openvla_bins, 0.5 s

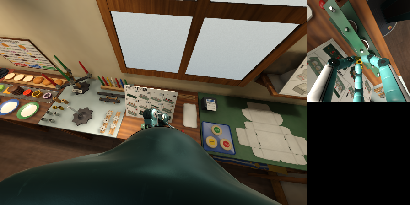R 48 166 766, -1 51 86, -96 24 -16, 13, tips 0 -13 151, 14 8 152, -13 7 152. Base. Camera 887, 0 -51 -86

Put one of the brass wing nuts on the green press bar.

213 150 117 128 145 154 0 128 128 128 128 128 128 128 128 128 128 128 128
